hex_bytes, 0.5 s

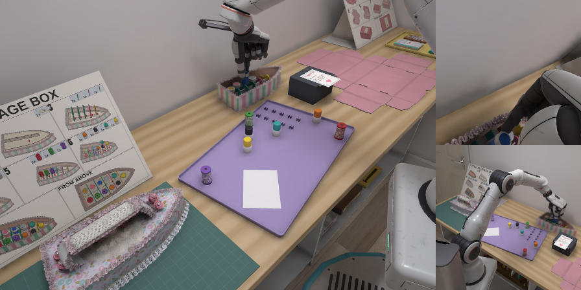R 72 480 998, 1 100 4, 37 -4 93, 10, tips 21 44 176, 22 87 178, 9 63 92, -15 60 82, -31 58 75. Base. Camera 570, -3 64 77, 100 5 0

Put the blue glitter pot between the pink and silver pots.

8067F68F9800800800FFF7F77FB80F7F38028058018097D38038137D87F880B7ED800800800
